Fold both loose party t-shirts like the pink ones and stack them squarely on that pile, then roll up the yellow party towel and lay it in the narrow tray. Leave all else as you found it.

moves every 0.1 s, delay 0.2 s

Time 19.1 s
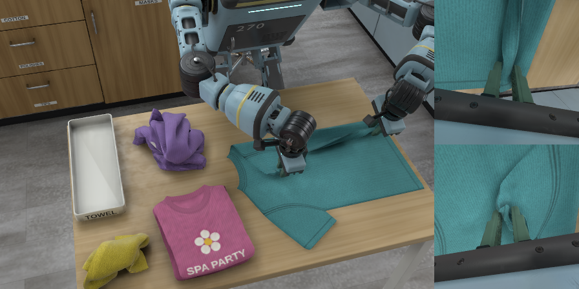C548 R546756456495598518476481595017e489700493 L620756497492595532477467592017e658694547

R502498493491500498503 L502498493488500497500
R503498491492500498500 L502498492490500498500
R503498488494500498500 L502498490493500498505
R504498485494500498500 L503498487494500498500
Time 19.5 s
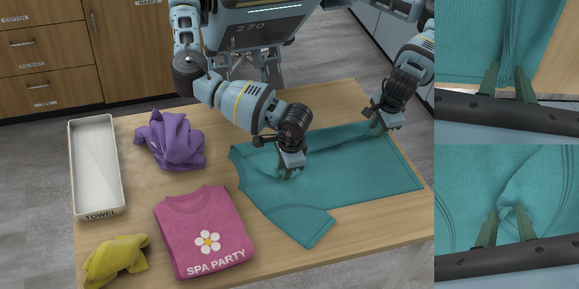C548 R547756453499600505476495597029e483699493 L621755494497599514476486596026e662693551

R504497482494500499505 L503498484494500499503
R504496483494500499500 L504498484494500499500
R504496487494500498504 L504497485494500499500e499495499
R503494491495500499500 L503494486496500499500
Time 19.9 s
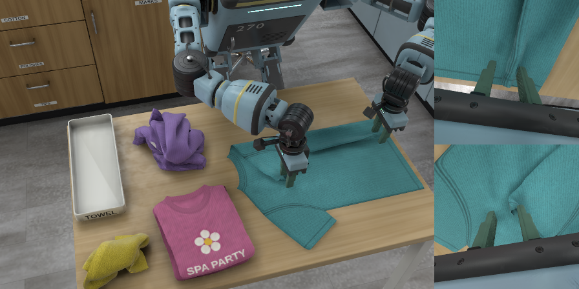C548 R548754446501600496476504597034e484699493 L622755488499600504476495597034e663692551

R501491494497500499504 L503492489499500499505
R501487495497500499500 L503488489
R501484496497500499504e499488499 L502485490
R501480497497500499500 L502481491
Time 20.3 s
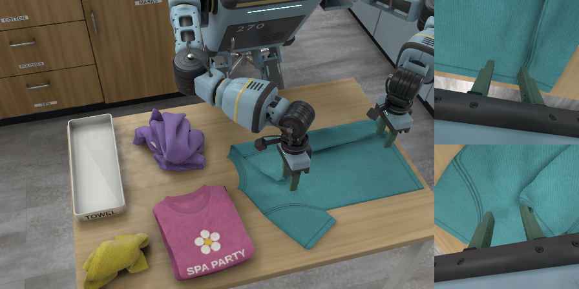C548 R549751443503599490476511596042e485697493 L624752482500600500476500597039e661690550

R500477497497500500504 L503478491500500500505
R500475498497500500500 L502476491
R501475499498500499500 L501476491
R500485499 L501485495
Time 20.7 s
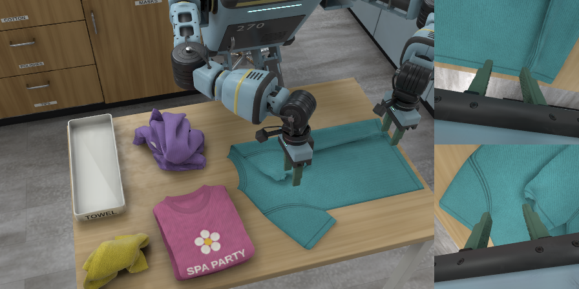C548 R550742441503599485476516596050e484692492 L625743478500600500476500597044e659687548

hold
hold
R500500500
hold
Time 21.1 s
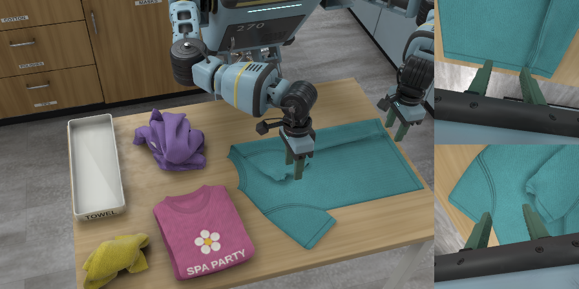C548 R550737441504599484476517596050e484689492 L625738476500600500476500597044e657684546

R500500500499500500500
B501500500
hold
hold
B501500500
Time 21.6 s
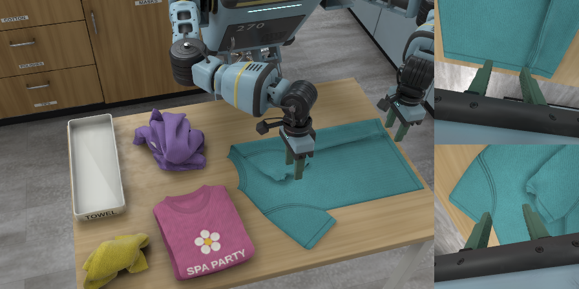C548 R550737441504598483476518595050e483689492 L625738476500600500476500597044e657684546

B503500500
B504500500
B504500500
B505500500
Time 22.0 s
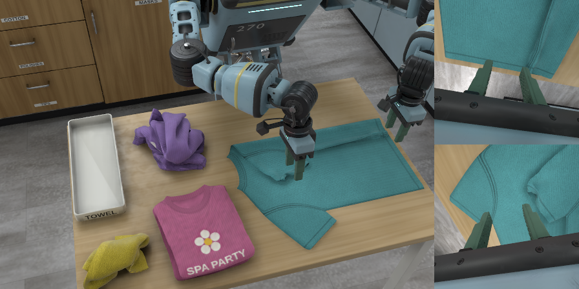C548 R550737440504598483476518595050e483689492 L625738475500600500476500597044e657684545

B505501500
B506501500
B507500500
B508500500
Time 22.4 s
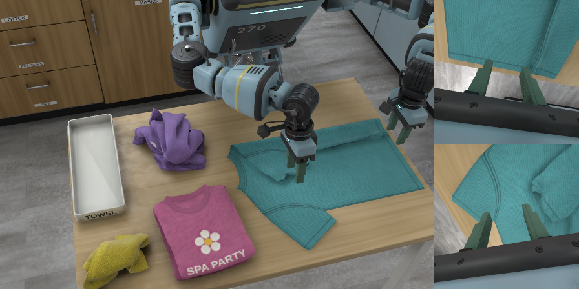C548 R551737438504598483476518595050e484689490 L626738473500600500476500597044e658684544

B509500500
B509501500
B509501500
B510501500
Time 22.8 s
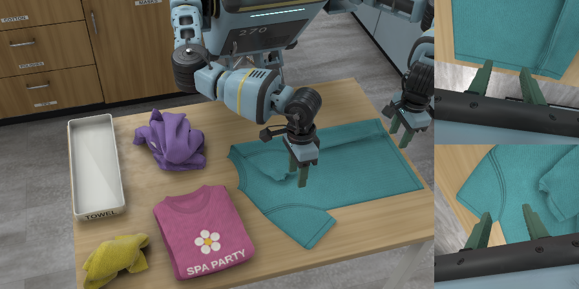C548 R552737434504598483476518595050e485689486 L627738470500600500476500597044e659684540

B511500500
B511500500
B510500500
B510501499
